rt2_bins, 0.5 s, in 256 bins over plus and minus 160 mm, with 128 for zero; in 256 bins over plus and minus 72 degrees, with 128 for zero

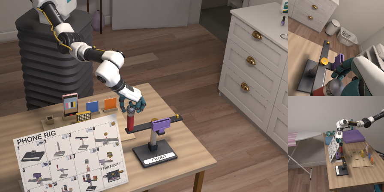R 592 -506 277, 0 0 -100, 88 47 0, 42, tips 15 18 124, 24 75 126, 7 76 125, -10 40 66, -21 39 60. Base. Camera 1054 -1870 1373, -23 78 -58, 94 32 5

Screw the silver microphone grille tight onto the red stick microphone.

0 128 128 128 128 128 128 188 128 133 128 128 119 127 127 120 128 128 128 128 128 128 128 128 128 128
